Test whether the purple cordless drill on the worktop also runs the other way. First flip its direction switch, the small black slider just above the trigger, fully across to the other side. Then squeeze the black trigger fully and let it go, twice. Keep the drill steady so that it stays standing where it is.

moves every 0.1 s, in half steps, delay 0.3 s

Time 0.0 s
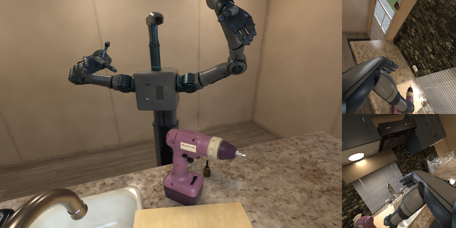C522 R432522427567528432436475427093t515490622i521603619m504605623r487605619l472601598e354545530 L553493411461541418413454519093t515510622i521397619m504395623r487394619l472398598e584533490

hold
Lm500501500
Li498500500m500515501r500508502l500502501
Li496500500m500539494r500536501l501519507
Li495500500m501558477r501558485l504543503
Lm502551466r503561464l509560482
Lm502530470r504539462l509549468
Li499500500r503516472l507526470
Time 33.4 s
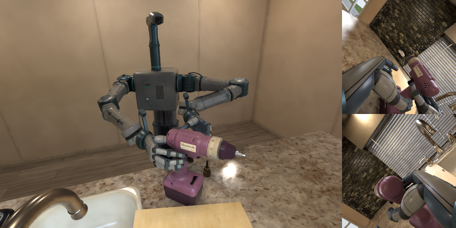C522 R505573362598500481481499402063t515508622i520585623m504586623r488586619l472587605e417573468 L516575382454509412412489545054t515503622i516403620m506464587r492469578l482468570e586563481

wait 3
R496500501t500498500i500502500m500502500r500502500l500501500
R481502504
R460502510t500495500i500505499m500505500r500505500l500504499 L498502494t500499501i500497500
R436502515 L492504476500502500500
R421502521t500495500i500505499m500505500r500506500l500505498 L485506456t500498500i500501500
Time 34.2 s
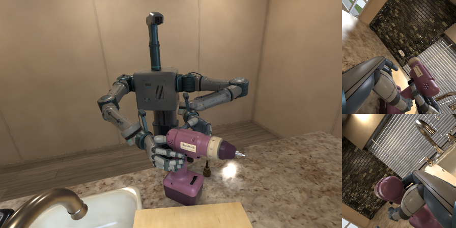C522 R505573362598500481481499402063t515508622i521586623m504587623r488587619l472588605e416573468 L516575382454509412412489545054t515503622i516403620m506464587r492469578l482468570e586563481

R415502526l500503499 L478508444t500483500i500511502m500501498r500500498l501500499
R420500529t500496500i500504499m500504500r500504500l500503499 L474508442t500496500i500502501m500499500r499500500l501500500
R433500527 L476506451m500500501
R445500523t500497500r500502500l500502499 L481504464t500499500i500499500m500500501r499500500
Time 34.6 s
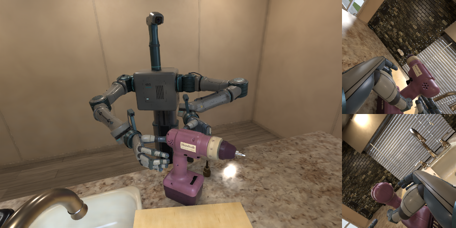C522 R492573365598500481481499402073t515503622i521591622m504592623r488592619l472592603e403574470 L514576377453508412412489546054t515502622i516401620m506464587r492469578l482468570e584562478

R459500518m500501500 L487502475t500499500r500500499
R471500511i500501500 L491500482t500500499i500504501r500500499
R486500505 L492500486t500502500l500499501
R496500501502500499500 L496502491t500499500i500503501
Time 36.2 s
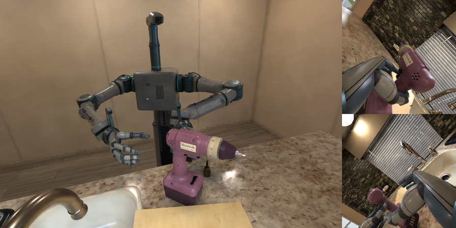C522 R473573372598500481481500402083t515498622i521596621m504596623r488596619l472596601e385574478 L506578364452509413412489547028t515485622i515419623m506465585r491469576l482469568e574562467

Lm500501496r500501496l501501496
Lm501501496r500501496l501501496
Li505547486m501501496r500501496
Lm500501496r500501496l501500498
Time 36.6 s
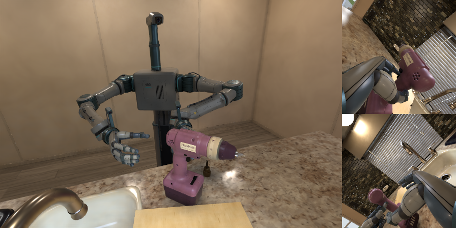C522 R473573372598500481481500402083t515498622i521596621m504596623r488596619l472596601e385574478 L506578364452509412412489547024t516482622i516421623m506467580r492470572l483470563e574562467

Lm500501496r500501496l500499498
Lt505460483i506545487m500500496r500500496
R500502497 Lt504465487i505540491l500499499
Lt503470490i504533494m500499498r500500497l500499499
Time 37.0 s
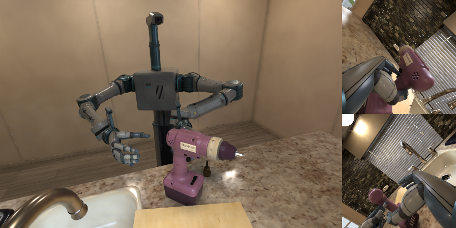C522 R473573372598500481481500402083t515498622i521596621m504596623r488596619l472596601e385574478 L506578365452509413412489547023t515482622i515420623m507468575r492472568l484470559e574562467

Lt503475493i503527496m500499498r500500497
Lt500478494i500524497
Lt501479495i501522498
Lt502476493i502524497m500500499
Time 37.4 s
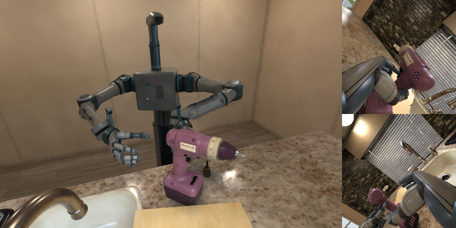C522 R473573372598500481481500402083t515498622i521596621m504596623r488596619l472596601e385574478 L506578364452509413412489547023t516483622i516421623m507468572r492472565l483469557e574562467

Lt503469490i503533494
Lt505458483i506544488
Lt505457482i506546487
Lt503476494i504524497
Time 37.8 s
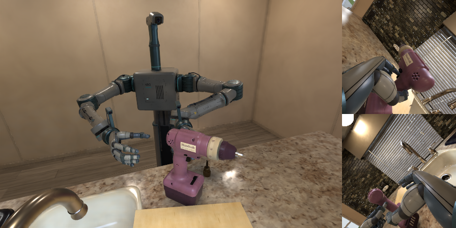C522 R473573372598500481481500402083t515498622i521596621m504596623r488596619l472596601e385574478 L506578364452509413412489547024t515483622i515420623m507467570r492472564l483469556e574562467

Lt501500500i501499500r500500501
Lt500502500i499497500r500500501
Lt500504500i500496500r500500499
Lt500513499i500494499m500500505r500500503l500500502
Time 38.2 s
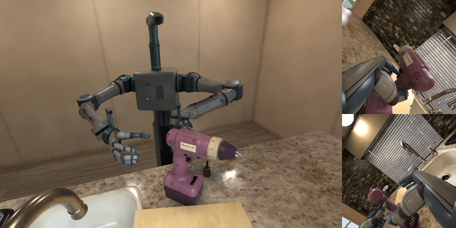C522 R473573372598500481481500402083t515498622i521596621m504596623r488596619l472596601e385574478 L506578364452509412412489547024t515483622i515421623m507467570r492472564l483469556e574562467

Lt501521499i501486497m500498509l500500508
Li501484496r499498509l500500506
Lt500507500i500490497m499497509r499499506l500499506
R500500500 Lt500499500i500501500m499498508l500500503
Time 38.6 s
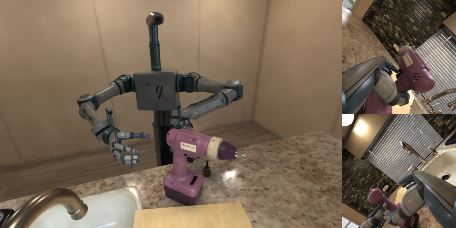C522 R473573372598500481481500402083t515498622i521596621m504596623r488596619l472596601e385574478 L506578364452509413412489547034t515489622i515412622m507468571r492472565l483469557e574562467

Lm499498507r500499503l500500505
Lt500499500r500499503l500500505
Lr500499503l500499505
Lm500500501r500499502l500499502
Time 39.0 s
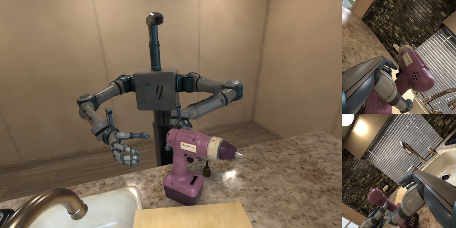C522 R473573372598500481481500402083t515498622i521596621m504596623r488596619l472596601e385574478 L506578364452509413412489547056t515504622i515400620m506464584r492471573l482469565e574562467

Ll500499502
Ll500499502
hold
hold
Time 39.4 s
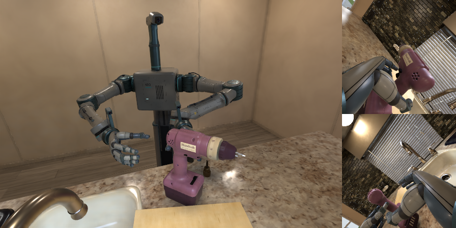C522 R473573372598500481481500402083t515498622i521596621m504596623r488596619l472596601e385574478 L506578364452509413412489547055t515503622i515402620m506464586r492469577l482468569e574562467

hold
hold
hold
Lt500487500i500505501
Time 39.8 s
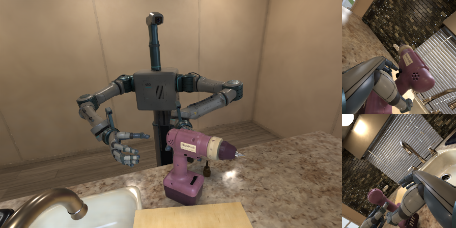C522 R473573372598500481481500402083t515498622i521596621m504596623r488596619l472596601e385574478 L506578364452509413412489547055t515503622i515402620m506464587r492469578l482468570e574562467

hold
Lt500489500i500504501
Lt500492500i500503501
Lt500494500i500513502
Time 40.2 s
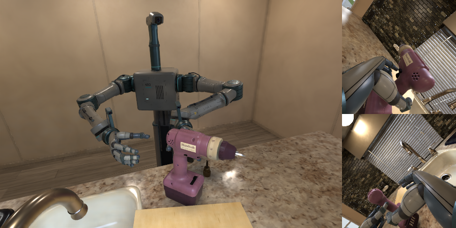C522 R473573372598500481481500402083t515498622i521596621m504596623r488596619l472596601e385574478 L506578364452509413412489547048t515497622i515405621m506464587r492469578l482468570e574562467

Lt500494500i499516501
Li499507501
Lt501497500i501514501
Lt502478496i503532497m500501496r500501496l501501497
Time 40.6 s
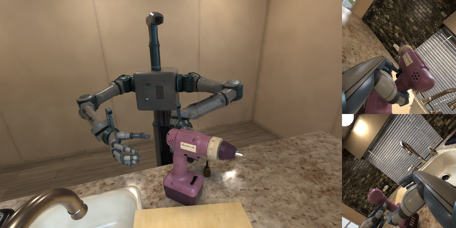C522 R473573372598500481481500402083t515498622i521596621m504596623r488596619l472596601e385574478 L506578364452509413412489547035t515487622i515412622m506464587r492469578l482468570e574562467

Lt504461488i506550488m500502496
Lt503463488i505542489m501502496r500501496l502501496
Lt503461486i505539488m501502496r500501496l502500496
Lt504460485i507542486m500502496r500501496l502500496
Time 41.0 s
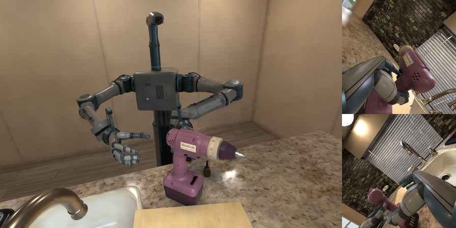C522 R473573372598500481481500402083t515498622i521596621m504596623r488596619l472596601e385574478 L506578364452509412412489547027t515485622i515422623m506464585r492469576l482468569e574562467

Lt503464488i505539489m500501496r500501496l501501496
Lt503459484i504544486m500501496r500501496l501501496
Lt504461485m500501496r500501496l500501496
Lt504469490i506535491m500501496r500501496
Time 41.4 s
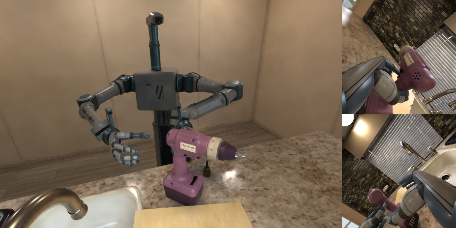C522 R473573372598500481481500402083t515498622i521596621m504596623r488596619l472596601e385574478 L506578364453509412412489546024t516484622i516423623m507467580r492470572l484469563e574562467

Lt502484495i503517495m500501496r500501496l500500498
Lt499520506i497472505m500497509r499498506l499499508
Lt499521506m500497511
Lt499522505
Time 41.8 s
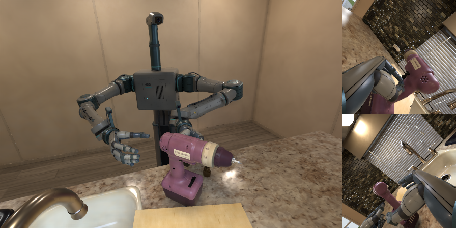C522 R473573372598500481481500402083t515498622i521596621m504596623r488596619l472596601e385574478 L506578364452509412412489547000t516461616i518451618m507468575r492472568l483470559e574562467

Lt500514502r500499503
Lt500505501m499499502r500499503l500499502
Lt500507500i500490500m499499502l500499502
Lt500517500i500476497l500499502
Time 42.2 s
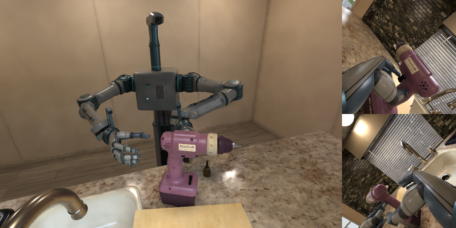C522 R473573372598500481481500402083t515498622i521596621m504596623r488596619l472596601e385574478 L506578364452508413412489547020t515480622i515426623m507465584r491470574l482469566e574562467

Lm500499501r500500501l500499503
Li500488498
Li500499500
hold
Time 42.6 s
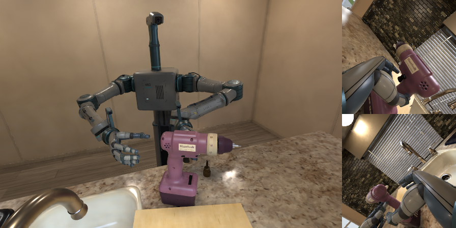C522 R473573372598500481481500402083t515498622i521596621m504596623r488596619l472596601e385574478 L506578364452509413412489547044t515495623i515408622m506464587r491469577l482468568e574562467

L502500506t500502500i500499500
L509498518i500499500
L519496533t500504500i500497499
L527494547
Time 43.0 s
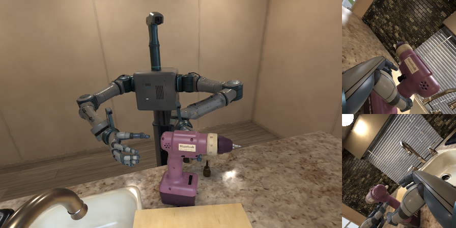C522 R473573372598500481481500402083t515498622i521596621m504596623r488596619l472596601e385574478 L506578364452509413412489547054t515502622i515403620m506464587r491469578l482468570e574562467

L534494557t500504500i500496499
L536494558
L536494555t500503500
L532496546
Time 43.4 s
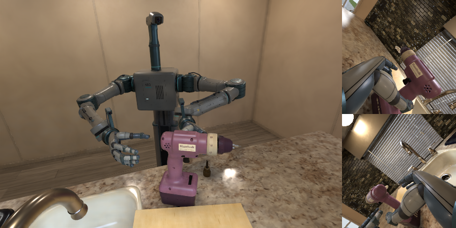C522 R473573372598500481481500402083t515498622i521596621m504596623r488596619l472596601e385574478 L510577371452509413412489547059t515506622i515400620m506464587r491469578l482468570e579562472

L525498537501500502500i500499500
L519498529
L511498519
hold
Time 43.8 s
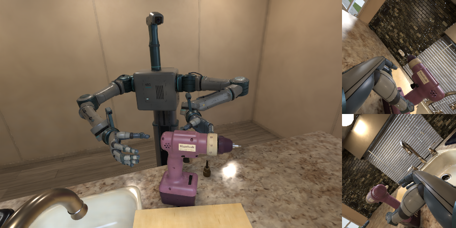C522 R473573372598500481481500402083t515498622i521596621m504596623r488596619l472596601e385574478 L518576384452509413412489547064t515510622i515398619m506464587r491469578l482468570e588562483

hold
hold
hold
hold
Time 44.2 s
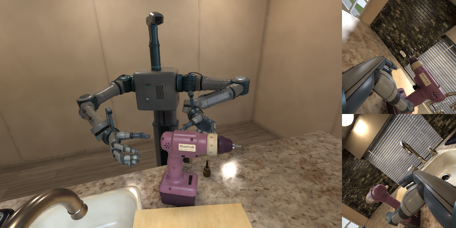C522 R473573372598500481481500402083t515498622i521596621m504596623r488596619l472596601e385574478 L520575387452509413412488547065t515510622i515397619m506464587r491469578l482468570e590562488

hold
hold
L500500500
hold
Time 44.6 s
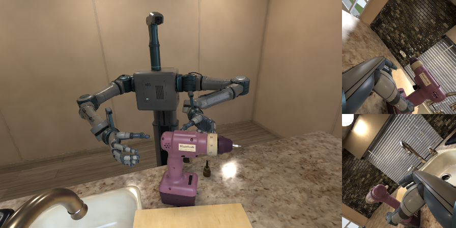C522 R473573372598500481481500402083t515498622i521596621m504596623r488596619l472596601e385574478 L520576387452509413412488547065t515510622i515397619m506464587r491469578l482468570e590562488

hold
hold
hold
hold
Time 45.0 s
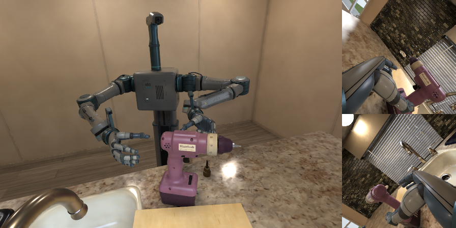C522 R473573372598500481481500402083t515498622i521596621m504596623r488596619l472596601e385574478 L520576387452509413412488547065t515510622i515397619m506464587r491469578l482468570e590562488

hold
hold
hold
hold
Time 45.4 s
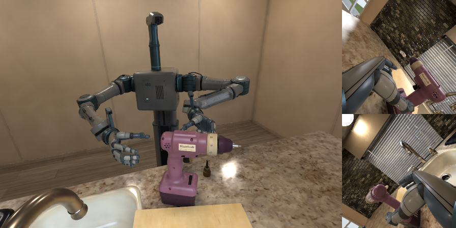C522 R473573372598500481481500402083t515498622i521596621m504596623r488596619l472596601e385574478 L520576387452509413412488547065t515510622i515397619m506464587r491469578l482468570e590562488

hold
hold
hold
hold
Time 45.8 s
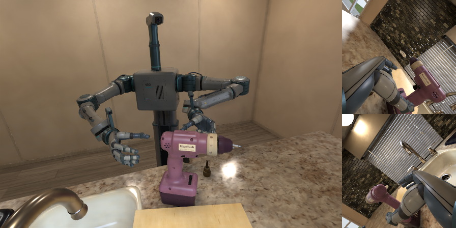C522 R473573372598500481481500402083t515498622i521596621m504596623r488596619l472596601e385574478 L520575387452509413412488547065t515510622i515397619m506464587r491469578l482468570e590562488

hold
hold
hold
hold
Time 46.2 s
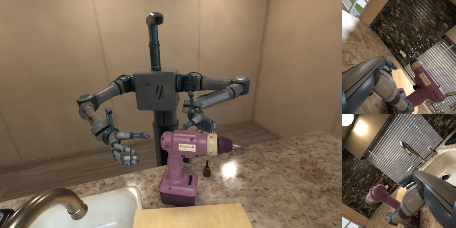C522 R473573372598500481481500402083t515498622i521596621m504596623r488596619l472596601e385574478 L520575387452509413412488547065t515510622i515397619m506464587r491469578l482468570e590562488

hold
hold
hold
hold
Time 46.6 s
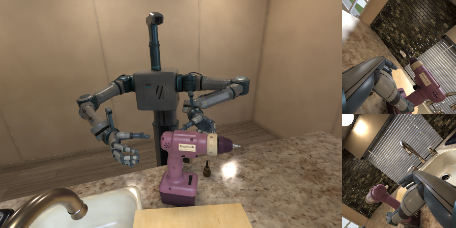C522 R473573372598500481481500402083t515498622i521596621m504596623r488596619l472596601e385574478 L520575387452509413412488547065t515510622i515397619m506464587r491469578l482468570e590562488

done
